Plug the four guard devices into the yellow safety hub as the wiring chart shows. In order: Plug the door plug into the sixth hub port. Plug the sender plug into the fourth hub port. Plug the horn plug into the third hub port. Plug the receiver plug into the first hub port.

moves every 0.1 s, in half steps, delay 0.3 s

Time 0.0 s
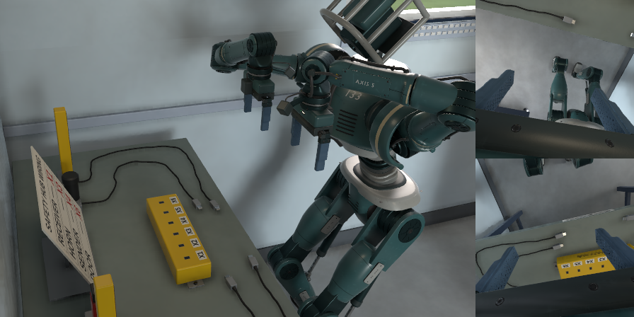C530 R518671590501600500538500407110e493649654 L545658523499600500463500593110e613608491

hold
B505502500
B517506500
B532511500
B541514500
B540514499
B531511499
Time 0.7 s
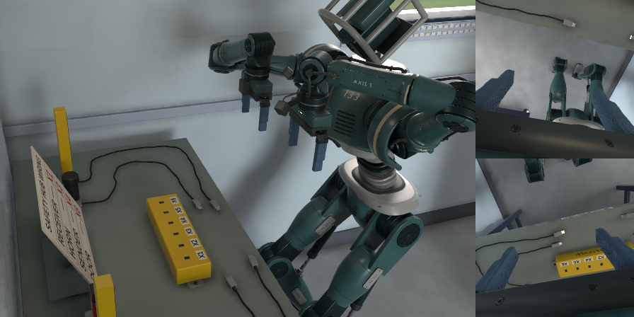C530 R515671588500600500538500407110e491649652 L542658521499600499463500593110e611608489

B516506500
hold
hold
hold
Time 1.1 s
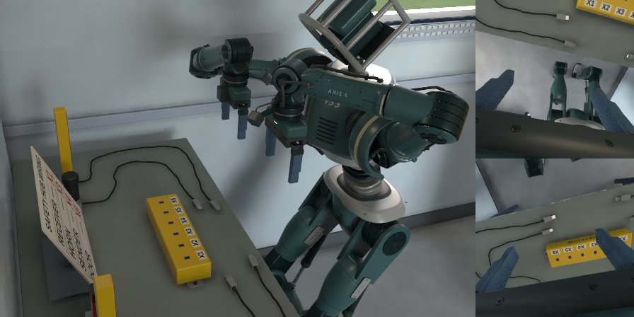C530 R502671576501600500537500407110e478649641 L529659509499600500463500593110e598608478

hold
hold
hold
R499504503499502498460 L491508492493508504460
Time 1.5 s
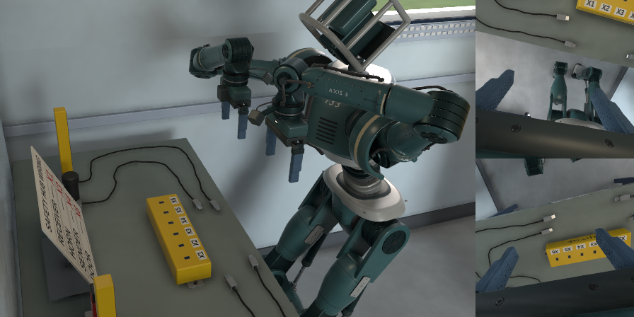C530 R503671577501600500538500407110e478649640 L530658509499600500463500593110e597608477

R496510501498506494460e500494519 L481520481483518507460
R494516502498510492460e500490527 L469536468470532512460
R493520504496514489460e501492535 L457546457461546517460
R491526505493516485460e501498544 L448554447454558519460
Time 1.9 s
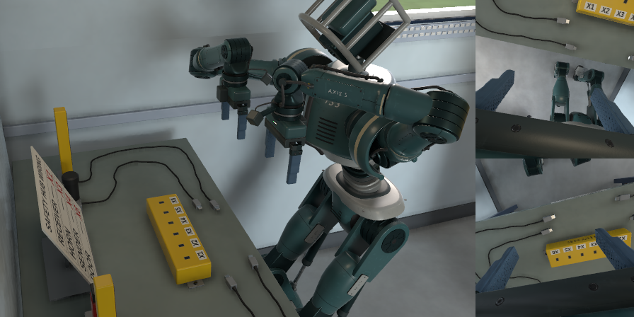C530 R503672577502600500537499407105e478649640 L528659508497600496466503594104e597608477

R489532506493520483460e502500547 L442558443450566520460
R487538506491524480464e504508551 L441558445449574518465
R483542507493528477500 L444554449452576513500
R482544510492528475500 L449552453453578511500
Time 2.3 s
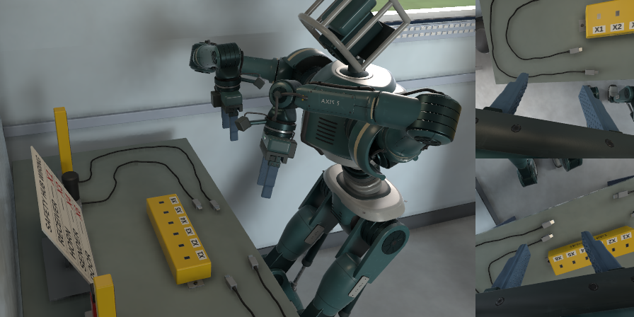C530 R501676577511599496526493404069e478647648 L518670498479593471499530595068e594609477

R482544508490528476500 L453548458456580508500
R483546507490530476500 L461546464458582507500
R483544507491530478500 L470544472458580507500
R482544508491530478500 L481542481457580510500e560578470
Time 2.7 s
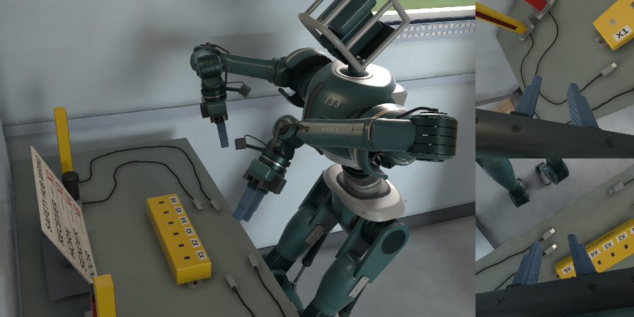C530 R497686579526596486504485401038e478652658 L506681488450577460543562566038e593616472

R482544508492530475500e517546539 L489540487457580511500e570586476
R481544506492528475500 L498538494456578514500e575590485
R481544506491528478500 L503538501455576518500
R483538505491526480500 L504534507461564523500
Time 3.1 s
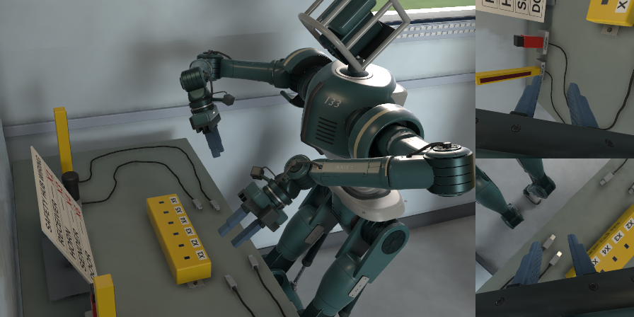C530 R493695581538589473478480404038e481662668 L501690482427563475563577510038e603629465

R485532505493522483500 L504528507466550525500
R485530505495520485500 L504528507469544527500
R483534505494522481500 L502536512462548533500
R481540506491526478500 L497544522455556542500
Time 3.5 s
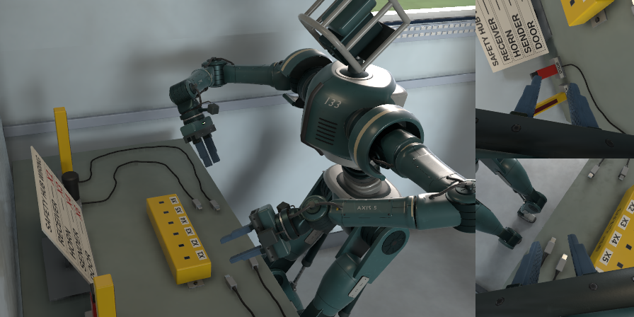C530 R490704582545580459457480412038e485670675 L501698483412547499543580457038e617647463

R479546507490530476500 L495550529450562541500
R479546507490530476500 L498552532448566535500
R477546507490528476500 L503554530448568527500
R477546507493528477500 L510556530448572521500
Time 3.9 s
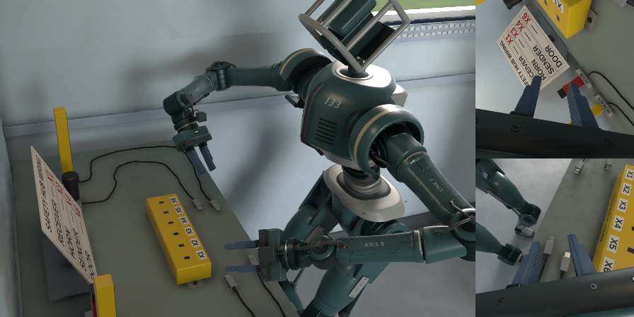C530 R486712583548570447439483423038e489675681 L501706486406526523500567426038e624666465

R479544507493526479500 L513554527449574516500
R483540505492524482500 L517552522449572512500
R485534505493520485500 L518546517454568508500
R487528504496516489500 L519540513461560504500
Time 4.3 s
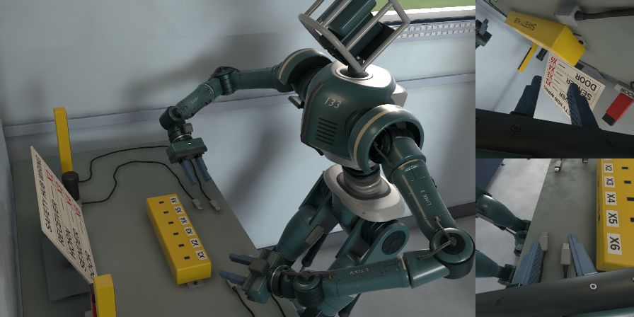C530 R481722584546558433422492438038e494681685 L501717492423525558449530420038e616679466

R490522503497512490500 L515530508470546503500
R494514502498508492500 L510520505480530502500
R496506501 L505510503490516501500
hold
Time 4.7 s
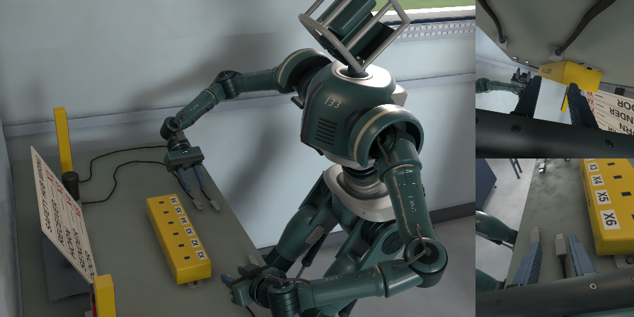C530 R478729585542550425413499450038e497685687 L505727496454543577415504447038e604686466

hold
R502500499
hold
hold
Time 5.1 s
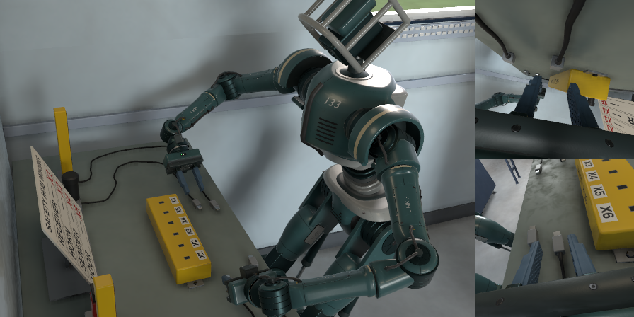C530 R477730585542549423412500452038e498686687 L506729496461548579410500456038e600687466

R502500499
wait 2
L499506504500500500492
L497516509
L495526516
L493532519
L494530514
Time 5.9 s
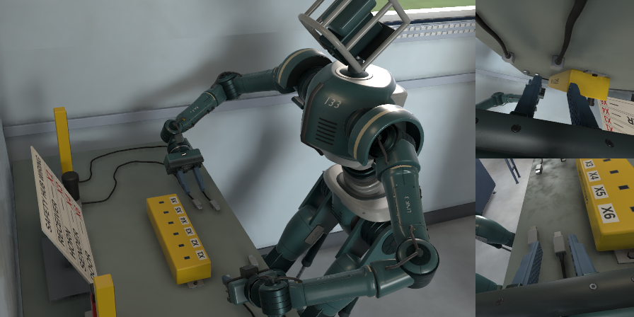C530 R478730585542549423412500452038e498686687 L506729496461548579410500456038e600687466

L496522508
L499512504
hold
hold
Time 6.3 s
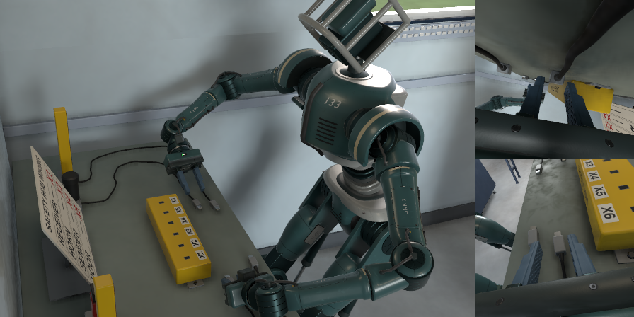C530 R478730585542549423412500452038e498686687 L504735500461548579410500456030e598690468

L499500498500500500470
hold
hold
hold
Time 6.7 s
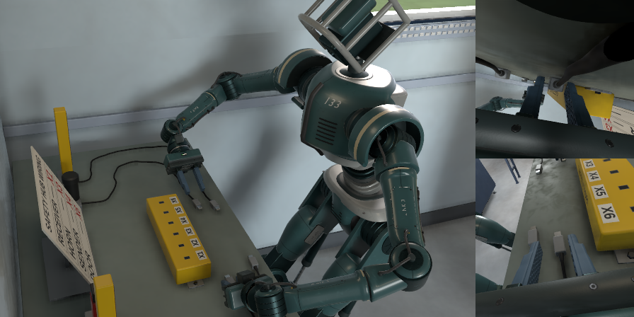C530 R478730585542549423412500452038e498686687 L504737500461548579410500456030e598691468

hold
hold
L497484505
L492466509499498498500
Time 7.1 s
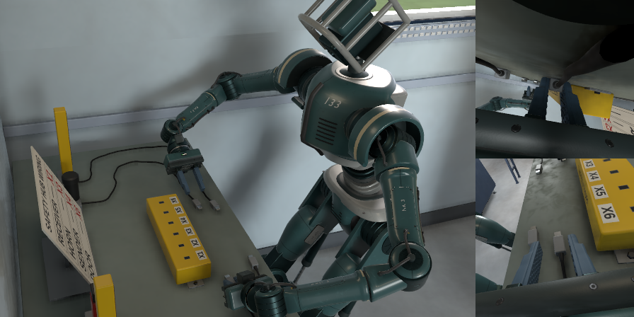C530 R478730585542549423412500452038e498686687 L504737500461548579410500456017e598691468

L488444514502492487500
L484426522506484473500
L478418530512472452500
L472422536517462436500
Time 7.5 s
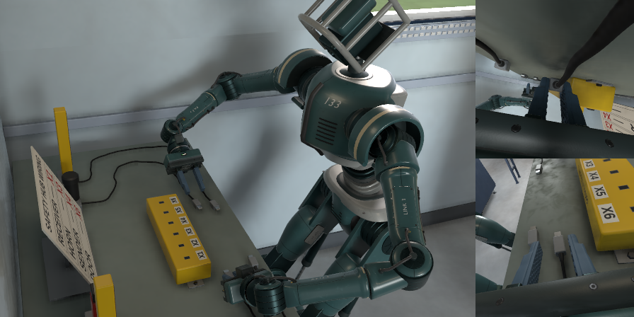C530 R478730585542549423412500452038e498686687 L503732501461549578411501455017e598690468

L465434543517454429500
L463446548517450429500
L461460550517448429500
L460472553516446430500
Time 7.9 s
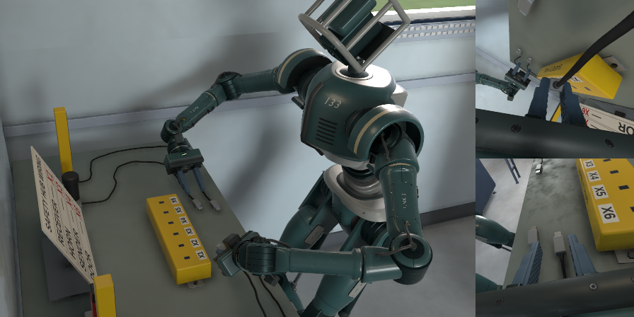C530 R478730585542549423412500452038e498686687 L498715508464556575431538438017e594683465

L458482553514444433500e433476509
L460488553515442434500
L458492553513440435500
L458498553511440436500
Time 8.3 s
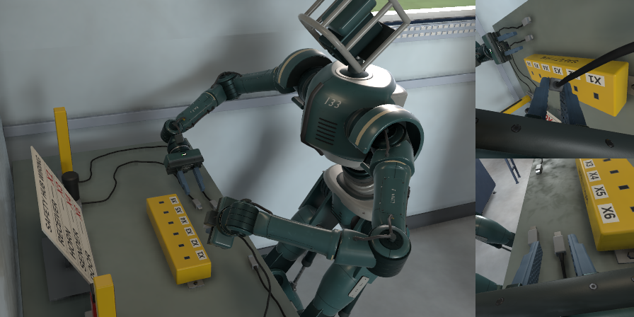C530 R478730585542549423412500452038e498686687 L490707519467565569486568428017e582678465

L458498553512436438500
L459500555510434440500
L457500556508432441500
L455500556507432443500
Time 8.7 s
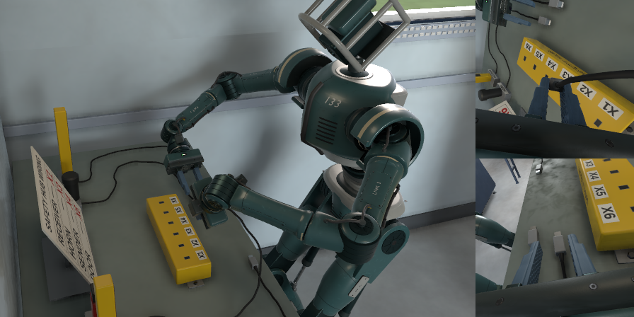C530 R478730585542549423412500452038e498686687 L480706531472573562549566443017e568674469

L454498559506430446500
L451500564505428448500
L445504572505428450500
L441508578504432455500
